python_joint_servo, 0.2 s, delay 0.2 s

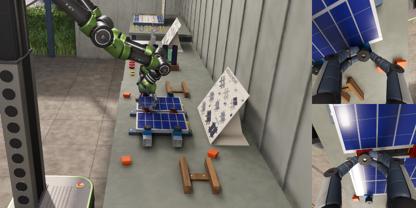R joints -16 39 29 10 -106 15, 558 -70 100, 0 -1 -100, 100 1 0, 22, tips 0 -20 144, 12 19 146, -12 19 146. L joints -11 32 41 -10 -111 -16, 558 145 100, 1 -1 -100, -90 44 -1, 21, tips 0 20 144, 12 -19 146, -12 -17 146. Torso joints 837. Base. Camera 519 -1686 845, 5 91 -41, 100 -3 5
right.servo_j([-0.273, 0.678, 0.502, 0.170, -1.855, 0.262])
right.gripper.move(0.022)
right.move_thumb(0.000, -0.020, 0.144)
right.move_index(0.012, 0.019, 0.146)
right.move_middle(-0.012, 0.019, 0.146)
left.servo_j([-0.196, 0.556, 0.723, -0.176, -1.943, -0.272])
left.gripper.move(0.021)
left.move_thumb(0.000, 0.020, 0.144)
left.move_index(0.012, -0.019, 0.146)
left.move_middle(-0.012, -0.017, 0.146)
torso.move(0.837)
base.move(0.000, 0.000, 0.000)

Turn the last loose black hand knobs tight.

right.servo_j([-0.175, 0.449, 0.901, 0.648, -1.623, 1.155])
right.gripper.move(0.007)
right.move_thumb(0.000, 0.001, 0.135)
right.move_index(0.012, 0.004, 0.141)
right.move_middle(-0.012, 0.004, 0.141)
left.servo_j([-0.295, 0.380, 1.011, -0.647, -1.659, -1.174])
left.gripper.move(0.006)
left.move_thumb(0.000, -0.001, 0.135)
left.move_index(0.012, -0.001, 0.139)
left.move_middle(-0.012, -0.002, 0.141)
